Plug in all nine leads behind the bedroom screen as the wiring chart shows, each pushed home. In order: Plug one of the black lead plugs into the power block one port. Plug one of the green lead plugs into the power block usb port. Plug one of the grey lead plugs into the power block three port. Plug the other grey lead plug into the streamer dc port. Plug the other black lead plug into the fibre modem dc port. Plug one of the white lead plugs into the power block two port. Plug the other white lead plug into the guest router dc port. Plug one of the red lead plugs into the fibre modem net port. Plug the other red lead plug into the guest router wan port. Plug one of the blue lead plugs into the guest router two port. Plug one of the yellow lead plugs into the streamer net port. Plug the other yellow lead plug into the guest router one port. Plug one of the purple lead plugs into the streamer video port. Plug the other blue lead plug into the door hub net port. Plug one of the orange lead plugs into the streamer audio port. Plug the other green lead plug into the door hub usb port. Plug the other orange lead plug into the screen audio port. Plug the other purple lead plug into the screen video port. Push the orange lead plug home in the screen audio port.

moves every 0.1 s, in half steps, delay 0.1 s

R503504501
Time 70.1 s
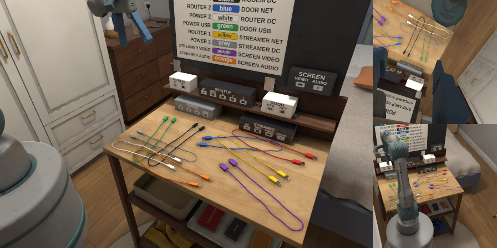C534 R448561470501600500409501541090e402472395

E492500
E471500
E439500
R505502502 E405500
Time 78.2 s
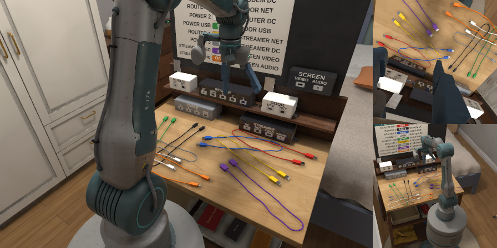C534 R536598441501600500409501541090e487505364

R499542498e500544500
R499544498e500544500
R499544498e500544500
R498544496e500544500
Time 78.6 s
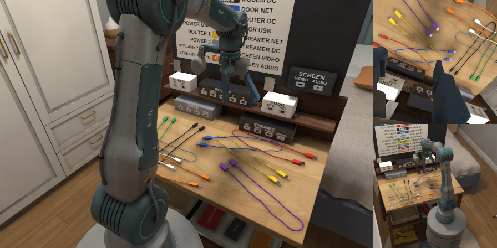C534 R536607441501600500409501541090e487514364

R497544499e500544500
R497542499e500544500
R499534498e499544498
R499524498e499532498
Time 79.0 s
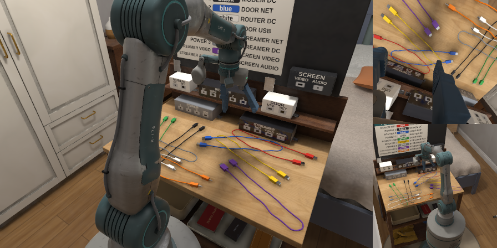C534 R536615441501600500409501541090e487523364

R499512498e500516500
hold
hold
hold
hold
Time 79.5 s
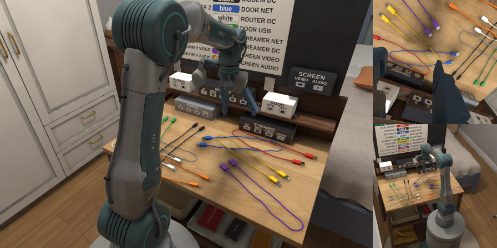C534 R536617441501600500409501541090e487528364

R482512513501500502460
R463520530503500503460
R444530550504498505460
R432534559505498506460
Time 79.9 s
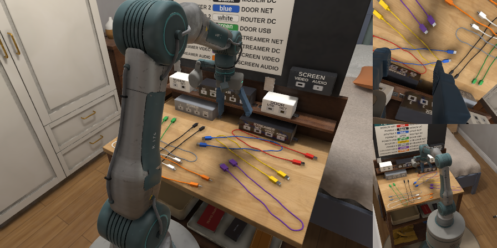C534 R531620446500600501409499541076e487528365

R427538566506498508461
R424538566508500508500
R427538567508500508500
R426538566508498508500
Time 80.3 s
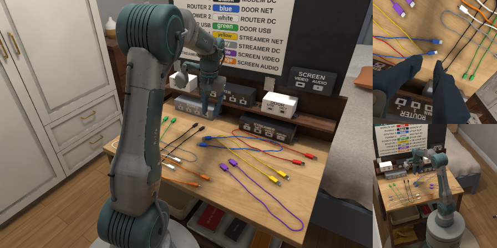C534 R516627459495600505409493540024e485531373

R427540567506498508500
R425540568506498508500
R425538568508498508500
R426538565508498509500
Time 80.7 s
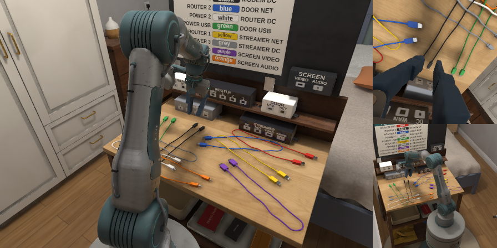C534 R501635474489599508409487538024e484535383

R428540566508500509500
R433546563508500508500
R441548556508498508500
R452544545508498508500
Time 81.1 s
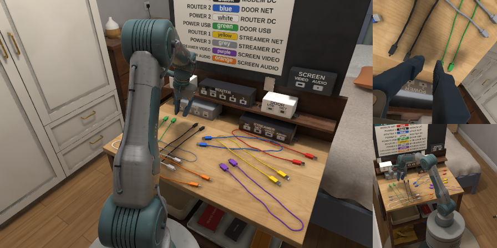C534 R487644487484598512409481537024e481541393

R470534528
R484522513
R494512502
R498508501503500501500
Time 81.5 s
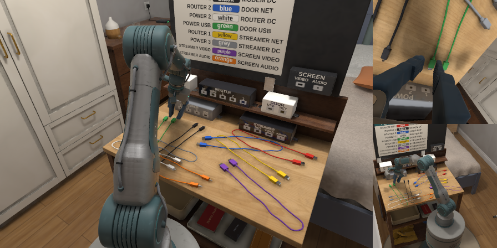C534 R481650493482597515409477536024e479545399

hold
R499502498501500502500
hold
R501502497
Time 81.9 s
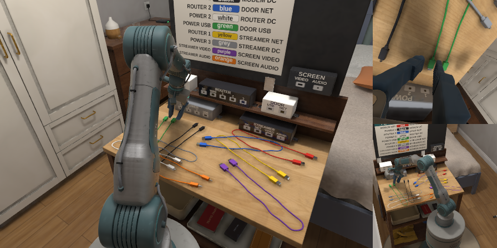C534 R480651493481597515410476536024e479546400

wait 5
R501500497
R502500495
hold
hold
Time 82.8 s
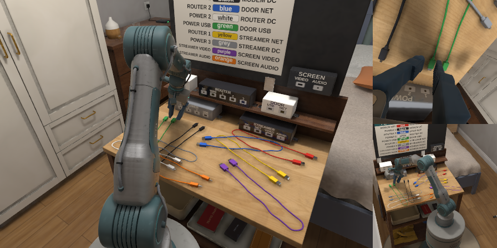C534 R481651493481597515410476536024e479546400

hold
R492520506
R486538512503500501500
R486548512
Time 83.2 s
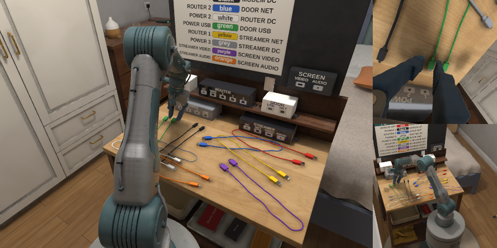C534 R480653494481597515410476536024e479546400

R493540505502500499493
R496526500
R497514499
R498510501
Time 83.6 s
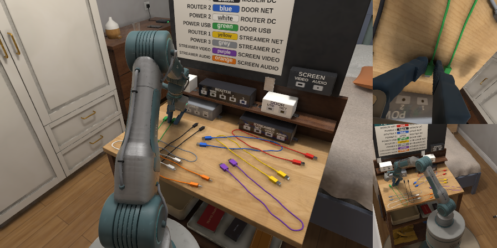C534 R478660495481597516410476535017e479549404

R500508500501500502497
hold
R500508500502500499492
hold
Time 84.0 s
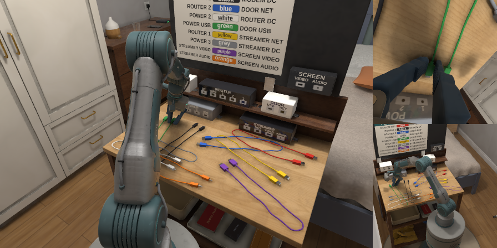C534 R478660495480597516410475535016e479550404

hold
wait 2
R500500500
R500490500
R499476498
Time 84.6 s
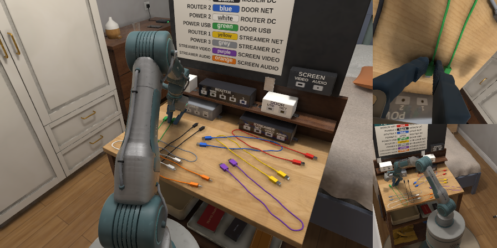C534 R478660495480597516410476535015e479550404

R498466496
R499476498
hold
R501502497
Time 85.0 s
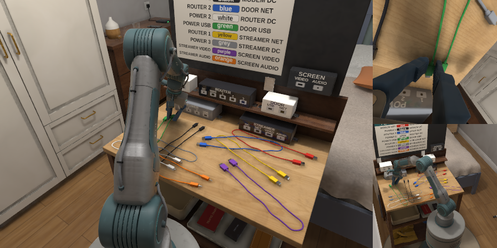C534 R478655495481597517410476535015e478548402

hold
R498498496500498500500
R488486498500490500500
R474474500501480502500
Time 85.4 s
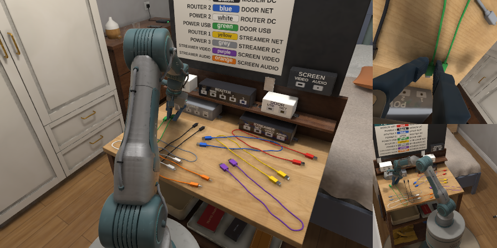C534 R478655495481597516409476535015e478548402

R455470500501470502500
R442476503499464503500
R445486503499468502500
R457494500501478504500
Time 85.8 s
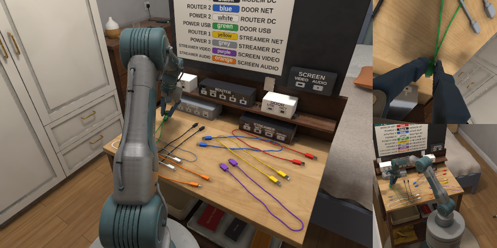C534 R469649496477597512405475517015e475548402

R471498498501486504500
R480500498500490502500
R472502501500484502500
R458504501500476502500
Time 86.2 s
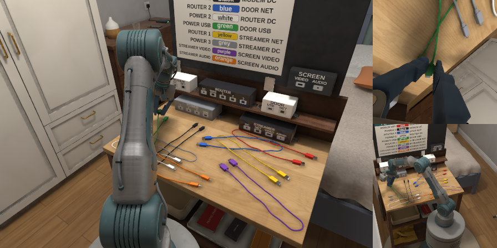C534 R462648496474596509404474505015e473549404

R452508500500474502500
R458510500500476502500
R474512499500484502500
R486512499500490502500
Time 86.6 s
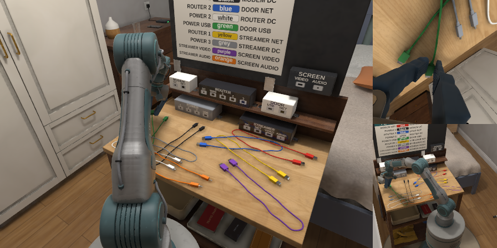C534 R453650497472596504404473488015e470551407

R494526497500492502500
R494540497500492500500
R496544497
R498536498502498500510
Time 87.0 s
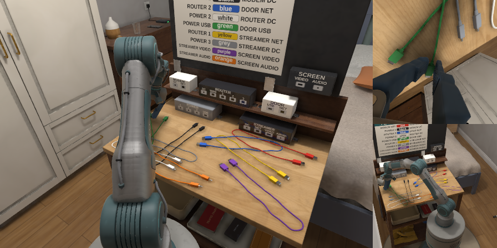C534 R451655497471596502406472482015e469554410

R501522496
hold
hold
hold
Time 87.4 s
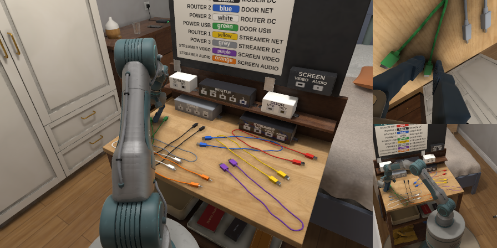C534 R450659497471596502406472480023e469556411

hold
R508482499
R517454497
R526424488500504500500
R537414476500506498500
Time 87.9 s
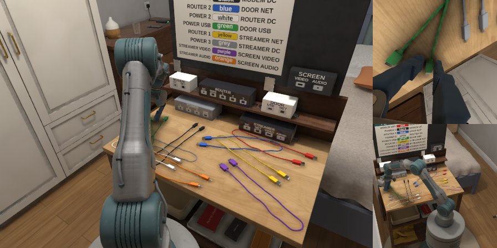C534 R452655497471596502406472481025e469554409

R555424463501512496500
R574444451499516496500
R586456441499518496500
R588460440498518496500
